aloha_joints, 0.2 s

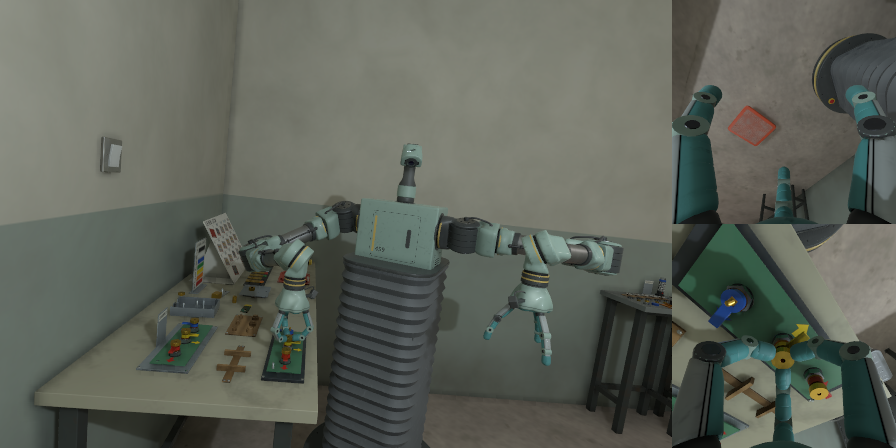R joints 61 33 -65 108 -160 132 148, 462 -151 43, 0 0 -100, 63 77 0, 20, tips 0 -19 132, 15 8 132, -16 8 132. L joints 74 90 -69 131 -125 114 -82, 302 423 150, 0 0 -100, 7 -100 0, 142, tips 0 82 147, 71 -41 147, -71 -41 147. Torso joints 343. Base. Camera 1314 367 488, -89 -43 -11, -44 89 11
[1.294, 1.574, -1.212, 2.292, -2.174, 1.991, -1.436, 1.00, 0.000, 0.082, 0.147, 0.071, -0.041, 0.147, -0.071, -0.041, 0.147, 1.058, 0.572, -1.126, 1.888, -2.788, 2.309, 2.581, 0.14, 0.000, -0.019, 0.132, 0.015, 0.008, 0.132, -0.016, 0.008, 0.132, 0.343, 0.000, 0.000, 0.000]

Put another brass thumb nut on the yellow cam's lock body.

[1.294, 1.574, -1.212, 2.292, -2.174, 1.992, -1.436, 1.00, 0.000, 0.082, 0.147, 0.071, -0.041, 0.147, -0.071, -0.041, 0.147, 1.058, 0.573, -1.126, 1.890, -2.787, 2.309, 2.580, 0.15, 0.000, -0.021, 0.132, 0.016, 0.009, 0.132, -0.017, 0.009, 0.132, 0.343, 0.000, 0.000, 0.000]
